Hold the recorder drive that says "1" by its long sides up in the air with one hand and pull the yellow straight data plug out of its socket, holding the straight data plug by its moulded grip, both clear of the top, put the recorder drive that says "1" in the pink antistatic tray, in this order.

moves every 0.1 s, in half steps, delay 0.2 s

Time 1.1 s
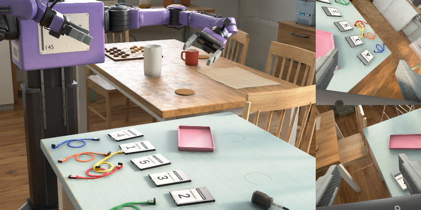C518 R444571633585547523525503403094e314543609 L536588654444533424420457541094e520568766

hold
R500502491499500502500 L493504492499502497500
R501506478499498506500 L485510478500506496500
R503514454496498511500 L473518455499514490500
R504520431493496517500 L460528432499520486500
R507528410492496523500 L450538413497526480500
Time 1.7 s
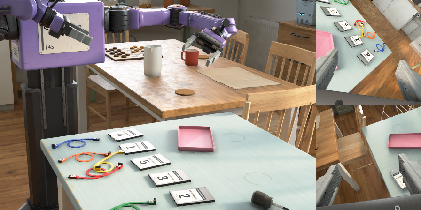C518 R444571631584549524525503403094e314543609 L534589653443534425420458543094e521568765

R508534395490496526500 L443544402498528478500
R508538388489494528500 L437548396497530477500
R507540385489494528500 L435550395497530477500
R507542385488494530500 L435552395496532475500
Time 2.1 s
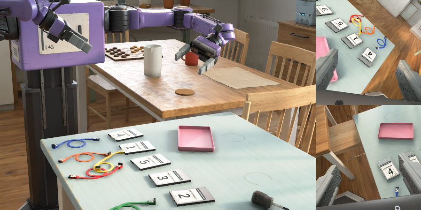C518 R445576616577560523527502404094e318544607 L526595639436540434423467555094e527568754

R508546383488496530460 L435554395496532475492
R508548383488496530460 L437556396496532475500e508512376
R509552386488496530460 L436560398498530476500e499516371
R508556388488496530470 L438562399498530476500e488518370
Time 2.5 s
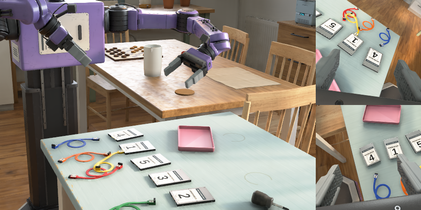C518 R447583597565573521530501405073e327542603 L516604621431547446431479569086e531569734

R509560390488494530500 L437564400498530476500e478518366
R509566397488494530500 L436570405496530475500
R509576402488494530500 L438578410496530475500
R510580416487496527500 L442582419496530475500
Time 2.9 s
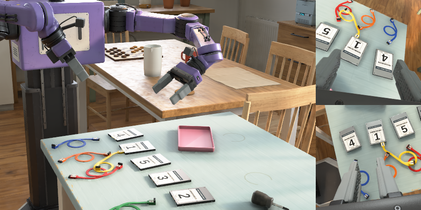C518 R448592579551584519534501406028e340541600 L505614605429556458443488581086e530571713

R509584434488496525500 L448584430497528477500
R507576456490498522500 L458578449497524480500
R505562475493498517500 L470566467497518485500
R503542490494498510500 L482544483497512489500
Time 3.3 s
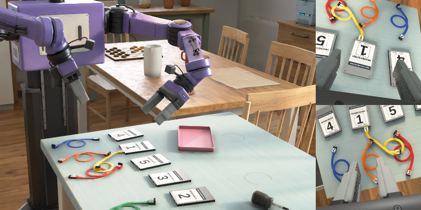C518 R450605565536592515536501407028e355544598 L495627592430564469457497590086e522575692

L491524495
R500508500496500503500
R500502500
L500500500
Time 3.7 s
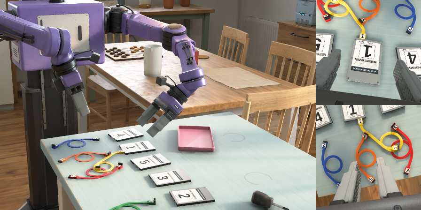C518 R450612563531594513537501407028e362547598 L492635589432568473463500593086e517578684

hold
L498502499
L493512496
L485526494e490518490
L478542490503498499500e484528488
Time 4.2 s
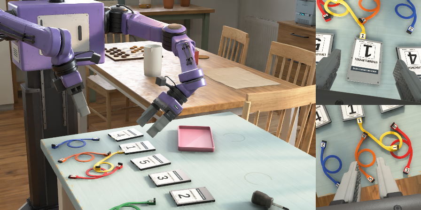C518 R450612563530595512537500407028e362547598 L492635589432568473463500593086e517578685

L475552488e479530484
L480552491
L483542493
L492532498
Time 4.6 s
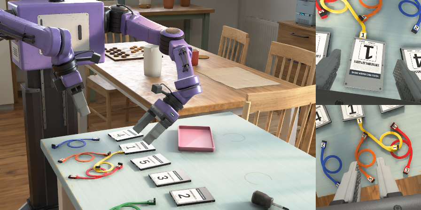C518 R450612563530595512537500407028e362546598 L489642587432568473462499593086e514582683

L494524499
L500514500
L500508500
hold
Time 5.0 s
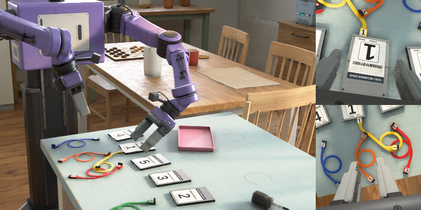C518 R450612563530595512537500407028e362546598 L487647587432569473462499593086e512585681

L500500500500500500460
L500500500500500500460
L500500500500500500460
L500500500500500500490
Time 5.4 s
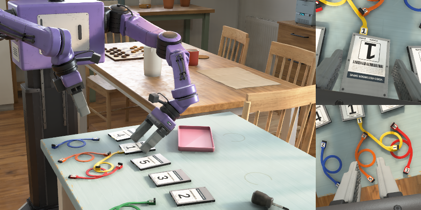C518 R450612563530595512537500407028e362546598 L487648587432569473462499593069e512585681

L500500500500500500490
L500500500500500500490
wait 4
R503498502 L506486494
R507498504 L513470489
R513496505 L516444484
R517494507 L513424485
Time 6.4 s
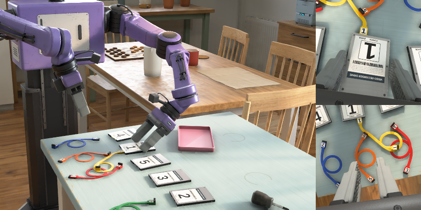C518 R450612563530595512537500407028e362546598 L487648586432569473462499593069e512585680

R520492509 L503410486501500494500
R524492511 L491404488505500487500e510444499
R525492512 L477404487507500479500
R525492512 L467408486509500475500
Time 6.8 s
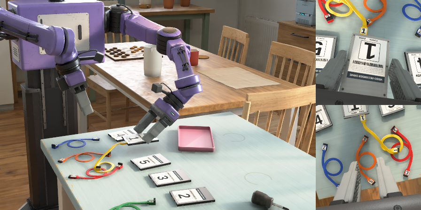C518 R453612564530595512537500407028e364546598 L490637584433569473462499593069e512579679

R523492508 L460414485509502475500
R519494506 L454424484511502476500
R515496506 L459440484509500480500
R511496504 L467456486506500485500
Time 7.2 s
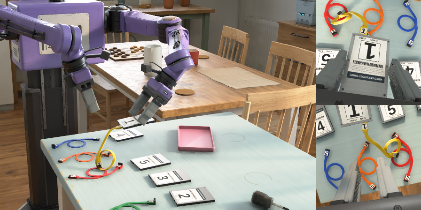C518 R457610566530595512537500407028e367546599 L485622581442578476462500593069e512568678

R507498504 L480474491503500490500
hold
hold
hold
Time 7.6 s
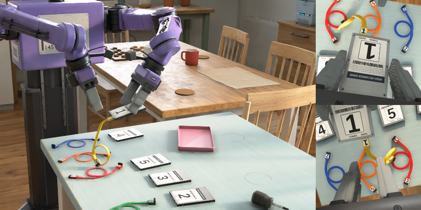C518 R459610566530595512537500407028e369546599 L479614579450585480462500593069e507561674

hold
hold
hold
hold
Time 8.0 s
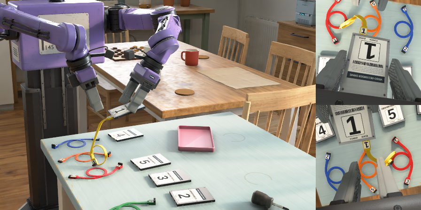C518 R459610567530595512537500407028e369546599 L479613579451585480463500593069e507560674

hold
R511514504
R523530508
R528544511
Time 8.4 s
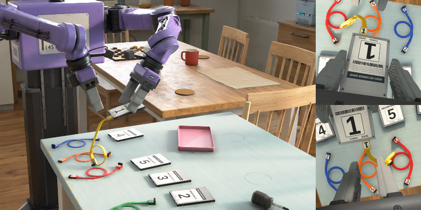C518 R459610567530595512537500407028e369546599 L479613579451585480463500593069e507560674

R528548511
R520542509
R513532505
R507518504
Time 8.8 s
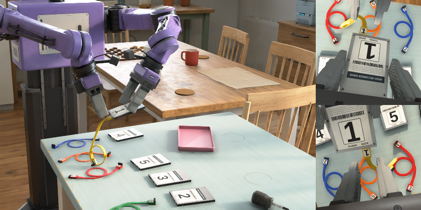C518 R463616568530595512537500407028e373549600 L479613579451585480463500593069e507560674

hold
hold
R500500500501500498472
R500500500
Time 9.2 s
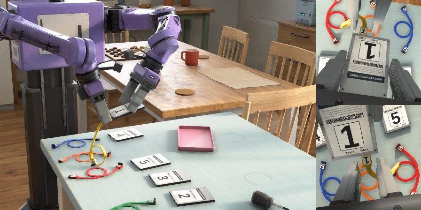C518 R465620569530595512537500407028e375552599 L479613579451585480463500593069e507560674

hold
hold
hold
hold
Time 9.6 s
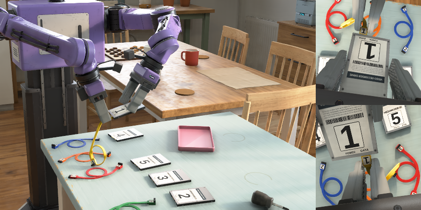C518 R465620569531594513537500407013e375552599 L479613579451585480463500593069e507560674

R496500500e499492502
R490502497
R485504494
R479506493
R474508490
R469510485
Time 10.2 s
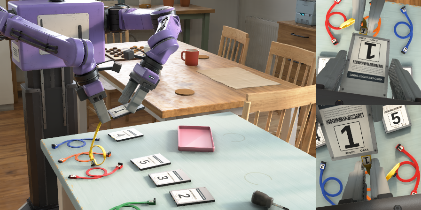C518 R464620569531594513537500407013e374551599 L478613579450585480463500593069e507561673

R468510484
R474506490
R481504494
hold
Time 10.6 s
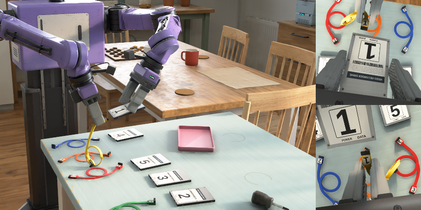C518 R460621567531594513537500407013e371551598 L479613579451585480463500593069e507560674

hold
hold
hold
hold
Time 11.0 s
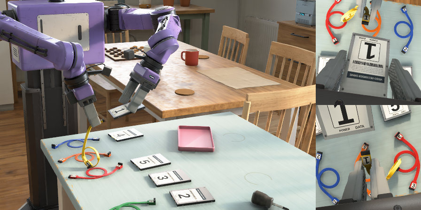C518 R458622566531594512537500407013e369551598 L479613579451585480463500593069e507560674

hold
hold
hold
hold
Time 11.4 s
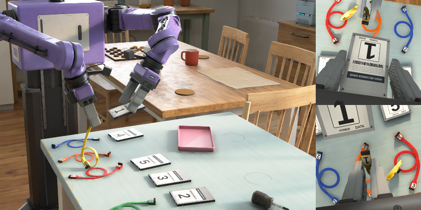C518 R458622566531594512537500407013e369551598 L479613579451585480463500593069e507560674

hold
hold
R506500506498504503500 L511498509499494502500
R513500510498508508500 L523498515498486503500
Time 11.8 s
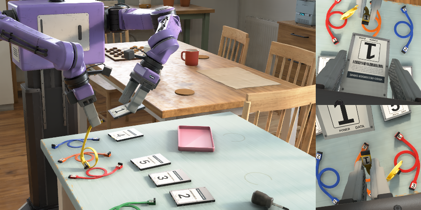C518 R458622566531594512537500407013e369551598 L479613579451585480463500593069e507560674

R524502518496512511500 L546498528495476504500e553496557
R532504525496516516500 L564498538493466505500e565494573
R539508533494520519500 L576500545493460505500e568496591
R542514535494522524500 L582500550492456507500
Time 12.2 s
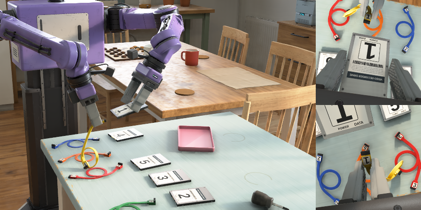C518 R459622567528595511534501406013e371550599 L482613581451584476457500590069e511560678

R540524534494524524500 L585504552492456507500
R540536531494524524500 L587506553492454507500
R534550528493520521500 L588510552492454507500e542502601
R533562527494516515500 L586514551492454507500
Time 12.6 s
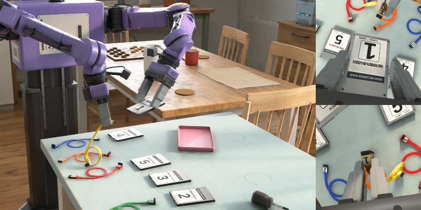C518 R466624572517598505522501403013e382550603 L495613588456581461436503577069e522559693

R528572523497510510500 L586518551492454507500
R525580521 L586522551492454507500
R519576515 L585530550492454507500
R515568511 L581538548492454507500e512514578
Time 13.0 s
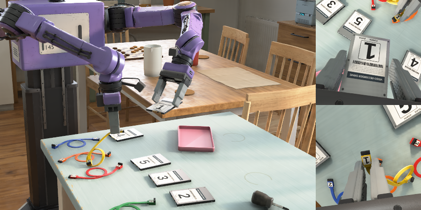C518 R472634577507600501512500401013e394556608 L510616597466577447418503557069e528559709

R509552508 L578548546492452507500e508518571
R505538503 L571556545492454507500
R501526503 L558558535492458507500
R500518500498500499515 L544560527493462505500e497470510
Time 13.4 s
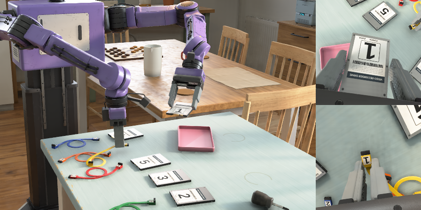C518 R475646579506600501512500401013e398564611 L524621604479573435406502533069e531561721

R500514500 L531554518493468505500e492442482
L524546514495474502500e488430464
L521530512497482501500e487442465
L514516508e492468477
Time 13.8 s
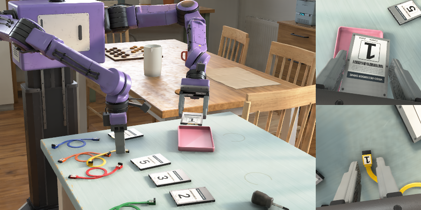C518 R475649579506600500512500401028e399566611 L532631609491570429401499511069e531559725

Le495484488
hold
hold
hold
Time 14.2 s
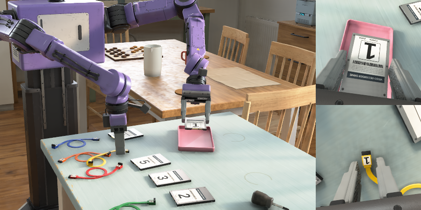C518 R475650579507600500512500401028e399567611 L535635611497569427400499503069e529552721

R498484499 L498506495
R498468499 L498514487498498499500
R497442501 L499528481
R497422501 L498536478
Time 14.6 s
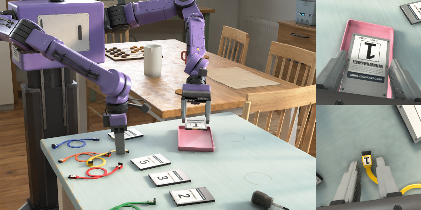C518 R475649579507600500512500401028e399566611 L535636610497569427400499503069e529552720

R496402500 L499540481
R496390500502500501540 L499538486
R495390502502500501540 L499530493e496508470
R495400502500500500540 L499524497e497504480
